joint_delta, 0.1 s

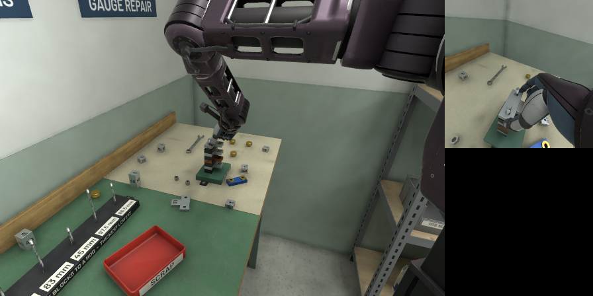R joints 94 34 136 103 -5 -34 -72, 234 -618 975, 40 -24 -88, -51 -86 0, 38, tips 12 4 104, 12 73 106, 5 37 58, -8 33 53, -17 33 47. Torso joints 817. Base. Camera 380 105 1344, -21 -86 -47, -97 22 2

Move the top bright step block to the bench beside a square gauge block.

R555492460536468501504485t501517499i501485499m500500497r500500498l500500498 B500500500
